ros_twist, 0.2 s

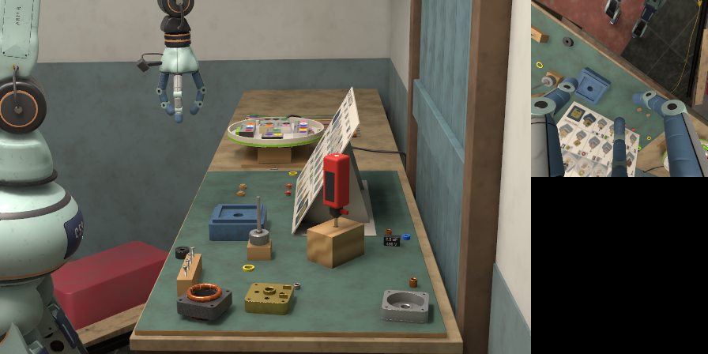R 335 88 289, 0 0 -100, 0 100 0, 71, tips 0 -72 147, 25 15 147, -25 14 147. Base. Camera 509 -1770 693, 1 96 -29, 100 -2 -2

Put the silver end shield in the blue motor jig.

twist: {linear: {x: 0.000, y: 0.000, z: 0.000}, angular: {x: 0.00, y: 0.00, z: 0.00}}
gripper: {position: 0.064}
thumb: {thumb_x: 0.000, thumb_y: 0.000, thumb_z: 0.000}
index: {index_x: -0.014, index_y: -0.008, index_z: 0.000}
middle: {middle_x: 0.014, middle_y: -0.008, middle_z: 0.000}
cmd_vel: {linear: {x: 0.023, y: -0.165}, angular: {z: -0.09}}
